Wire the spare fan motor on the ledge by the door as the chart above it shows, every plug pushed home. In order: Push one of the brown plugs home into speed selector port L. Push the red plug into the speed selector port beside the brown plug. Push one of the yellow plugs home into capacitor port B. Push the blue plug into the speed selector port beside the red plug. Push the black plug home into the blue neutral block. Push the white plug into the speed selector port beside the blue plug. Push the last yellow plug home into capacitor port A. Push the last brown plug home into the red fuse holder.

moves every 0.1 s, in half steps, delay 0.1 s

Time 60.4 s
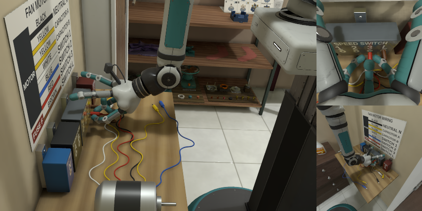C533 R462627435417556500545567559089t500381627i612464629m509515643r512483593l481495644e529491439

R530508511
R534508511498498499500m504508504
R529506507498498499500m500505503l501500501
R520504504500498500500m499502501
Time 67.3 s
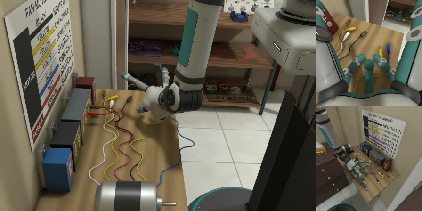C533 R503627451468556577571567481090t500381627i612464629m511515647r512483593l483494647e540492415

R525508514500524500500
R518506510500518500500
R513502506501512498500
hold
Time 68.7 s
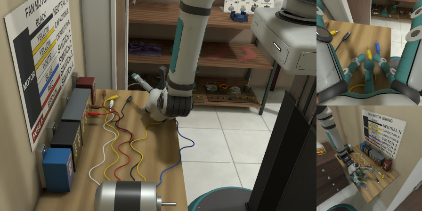C533 R508634459483556581567567468090t500381627i612464629m511515647r512483593l483494647e535499418

R503510505
R501506504
R501502503
Rm499502500l498501501
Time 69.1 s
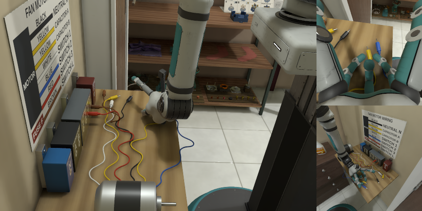C533 R508636459483556581567567468089t500381627i612464629m511514646r512483593l484494646e534501418

Rm498503500l497502501
Rm497505501l496503502
Rm497506501l495504502
R503502503m496507501l494504502
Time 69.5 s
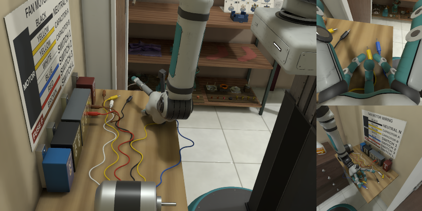C533 R508636460483556581567567468089t500381627i612464629m511514646r512483593l484494646e534501418

R505502504l493504502
R506504506
hold
hold
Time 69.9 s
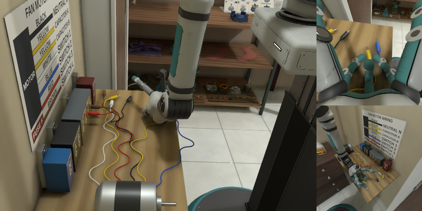C533 R508636460482555581567568468089t500381627i612464629m510514646r512483593l483494647e534501418

Rm498496500l504502500
Rm494491495l510504495
hold
Rl507503496
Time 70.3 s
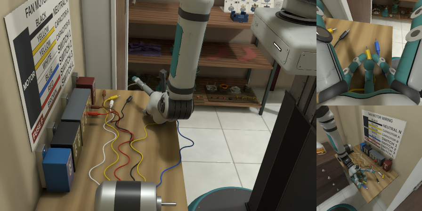C533 R509637460483556581567567468085t500381627i612464629m508510644r512483593l487494645e534501418

Rm496496498l505503498
Rm496496498
Rl506504498
Rm495495497
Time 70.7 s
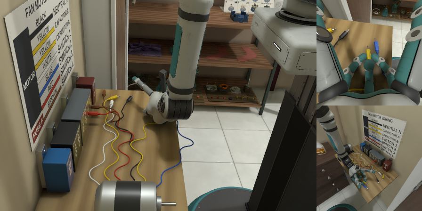C533 R509637460483556581567567468085t500381627i612464629m508508644r512483593l488494646e534501418

hold
hold
hold
R503480499
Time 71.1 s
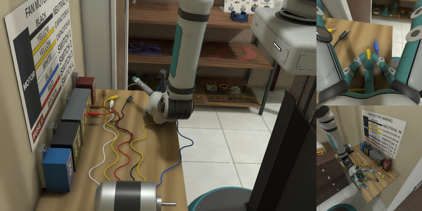C533 R509637460483556581567567468085t500381627i612464629m508508644r512483593l488494646e534501418

R504462493
R504456487
R507462483
R504478489
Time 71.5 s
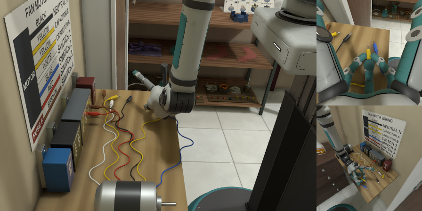C533 R509629458483556581567567468084t500381627i612464629m507508644r512483593l488494647e537495418

R503492499
R501498503
hold
R500498500500498500500
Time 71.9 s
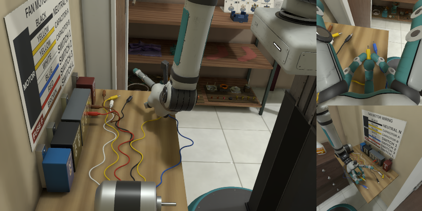C533 R509628457483556581567567468084t500381627i612464629m507508644r512483593l488494647e538493417

R494496486500490500500
R489492469498478499500
R481490459498470499500
R478490456499466502500
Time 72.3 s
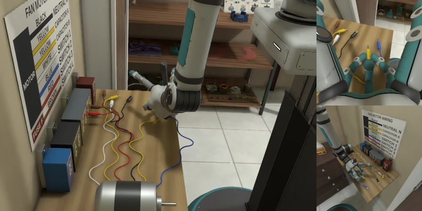C533 R507627452474556578570567476084t500381627i612464629m507508644r512483593l488494647e540492415

R477492453499466502500
R477492453500464500500
R475494452500464500500
R475496452499464502500
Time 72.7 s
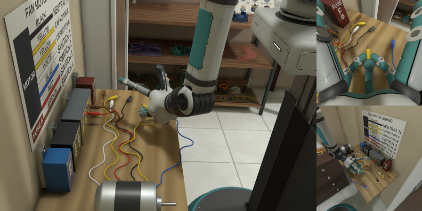C533 R501625442456556570574567493084t500381627i612464629m507508644r512483593l488494647e544490411

R477496453499464502500
R477496453500466500500
R477496453500466500500
R477496453498464499500
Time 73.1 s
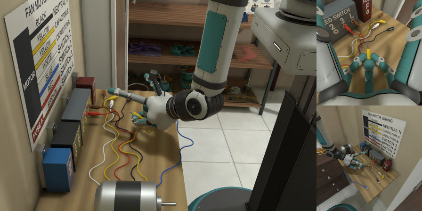C533 R494625429437556554573567515084t500381627i612464629m507508644r512483593l488494647e547490408

R476498455497464501500
R474498454499464502500
R474496454500464500500
R474496454500464500500
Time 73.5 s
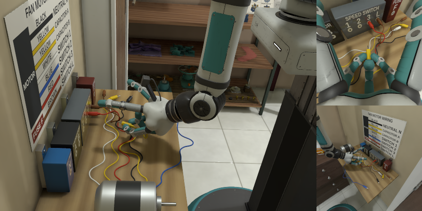C533 R488625418425556535566567534084t500381627i612464629m507508644r512483593l488494647e548489407

R476496457497464501500
R476496457497466501500
R473496460500468500500
R473498464500472500500
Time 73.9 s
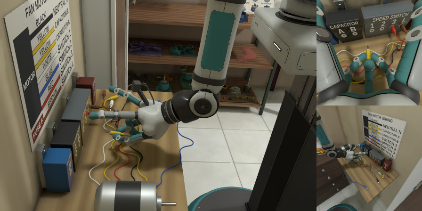C533 R483624408419556516556567548084t500381627i612464629m507508644r512483593l488494647e547489409

R474502475498480499500
R475504486498488499500
R481504494499494502500
R487504500
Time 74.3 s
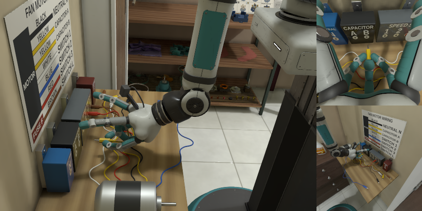C533 R476625401417556503548567557084t500381627i612464629m507508644r512483593l488494647e544490412

R493502502
hold
hold
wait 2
R496498501
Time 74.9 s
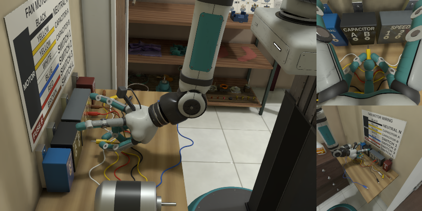C533 R474626401417556503547567557084t500381627i612464629m507508644r512483593l488494647e543491412

R490500499
R485500500
R485500502
R487500502
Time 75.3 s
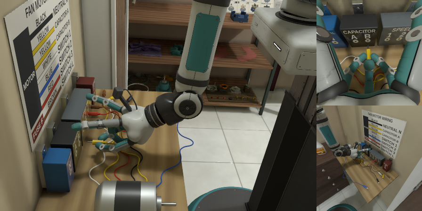C533 R472626401417556503547567557084t500381627i612464629m507508644r512483593l488494647e542492412

R487500502
R489502501
R491502501
R491502501
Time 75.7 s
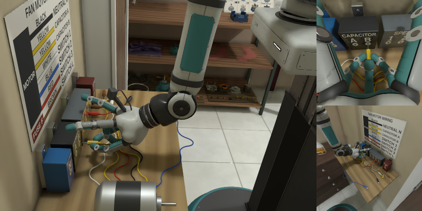C533 R469627401417556503547567557084t500381627i612464629m507508644r512483593l488494647e541493413

R491502501
R493500502
R495498503
hold
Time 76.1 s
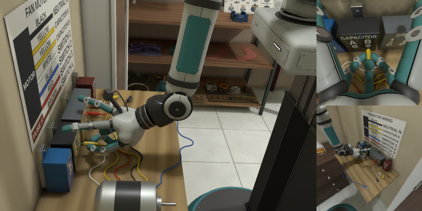C533 R466628401417556503547567557084t500381627i612464629m507508644r512483593l488494647e540494414

hold
hold
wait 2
R497498501
R496496501
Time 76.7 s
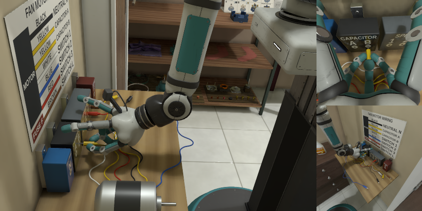C533 R466628401417556503547567557084t500381627i612464629m507508644r512483593l488494647e540494414

R493496502
R493498502
hold
R497496501500500500500
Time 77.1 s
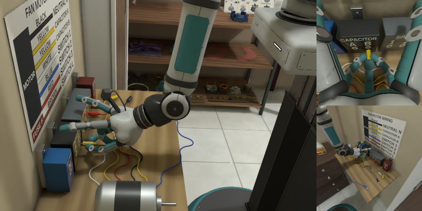C533 R465628401417556503547567557084t500381627i612464629m507508644r512483593l487496647e539494414

R497496501
hold
hold
R496496501
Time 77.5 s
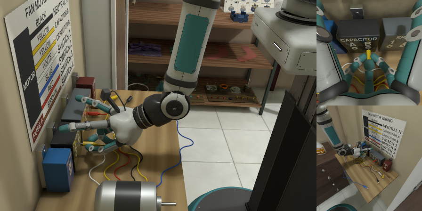C533 R465628401417556503547567557084t500381627i612464629m507508644r512483593l487496647e539494414

R491496501
hold
hold
hold
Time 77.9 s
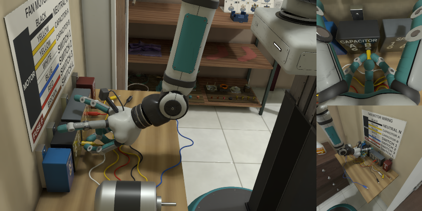C533 R464628401417556503547567557084t500381627i612464629m507508644r512483593l487496647e539494415

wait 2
Rm503505500l494498500
hold
Rm504505500
Rm504505500l496499500
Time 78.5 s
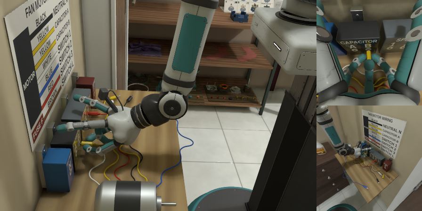C533 R464628401417556503547567557087t500381627i612464629m509511644r512483593l483495646e539494415

Rm503504501l499500500
Rm501503502l501500500
Rm499500502
hold
Rm499499501
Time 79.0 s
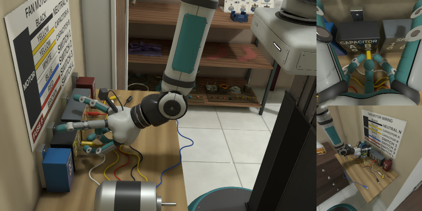C533 R464628401417556503547567557090t500381627i612464629m512516646r512483593l482494646e539494415

hold
hold
R516500503498496499500
R529502503498492499500
R529502503500490500500
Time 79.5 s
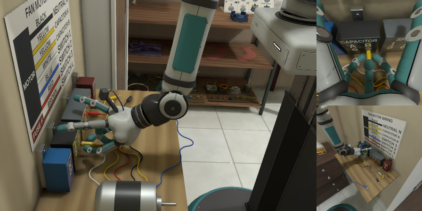C533 R465628401417556502547567557090t500381627i612464629m511515647r512483593l482494646e539494415

R522502503500492500500
R512500502
hold
hold
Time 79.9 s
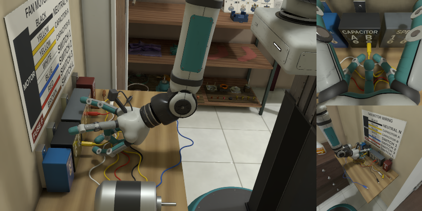C533 R469628401417556497544567560090t500381627i612464629m511515647r512483593l482494646e539494415

hold
Rm498498500l502501500
Rm496495500l506502500
hold
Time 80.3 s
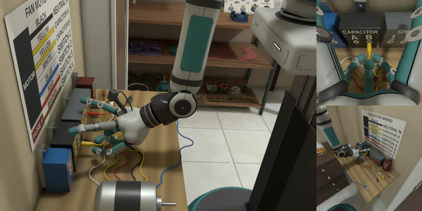C533 R469628400417556497544567560089t500381627i612464629m511514647r512483593l482494646e539494415

Rm496495500l506502500
Rm496495499l506502499
Rm496495498l506502499
Rl505502499
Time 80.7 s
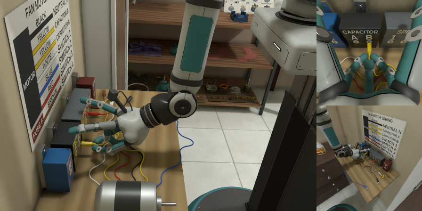C533 R469628400417556497544567560085t500381627i612464629m507509647r512483593l489497647e539494415

Rm496495498l505501498
Rm495494497l508502497
Rl509503495
Rm493493495l510503495
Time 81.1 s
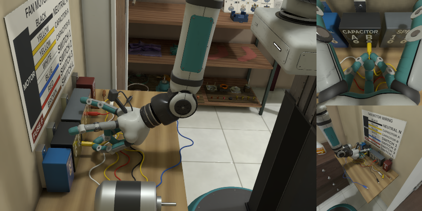C533 R469629400417556497544567560083t500381627i612464629m506507647r512483593l491497647e539494415

Rm492492494l511504493
Rm491491493
Rm490492493l511505493
R495496503
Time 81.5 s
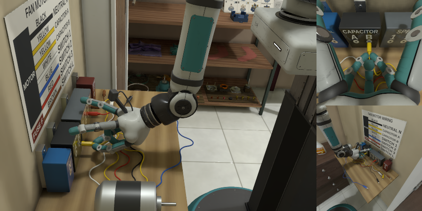C533 R470628400417556497544567560083t500381627i612464629m506506647r512483593l492497647e539494415

R491496501
R487496500
R483496501m498498498l503501498
R481494500m498495496l506500496
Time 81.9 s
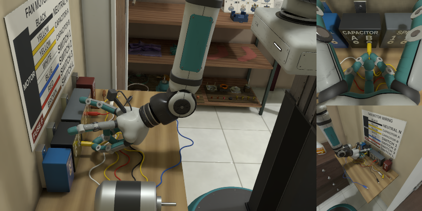C533 R469628400418557497544567560083t500381627i612464629m504507647r512483593l491498647e539494415

R481494500m499493496l509499495
R485498502m498489494l512500494
R485498502m496488493l512500493
R487496502m496489494
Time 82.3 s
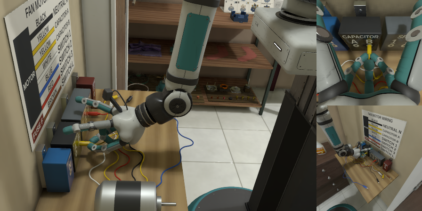C533 R466628400418557497544567560084t500381627i612464629m506508646r512483593l492497646e539494416

hold
hold
Rm503505501l494498501
hold
hold
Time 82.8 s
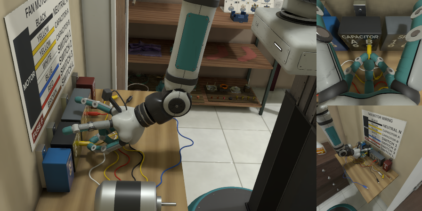C533 R466628400418557497544567560084t500381627i612464629m506509646r512483593l490497646e538494416

R491498501m506503500l495496500
Rm506503500l495497500
Rm503503500l495498500
Rm500502500l498500500
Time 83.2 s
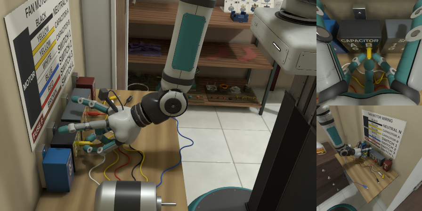C533 R464628400417556497544567560088t500381627i612464629m511512646r512483593l485493646e538494417

Rl500502500
hold
Rm499500500
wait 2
R508488502
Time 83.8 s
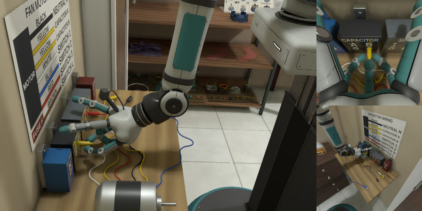C533 R464628400417556497544567560089t500381627i612464629m511515647r512483593l483494646e538494416

R515478507502502501500
R528472523502512501500
R540468540500524500500
R549472551500532500500
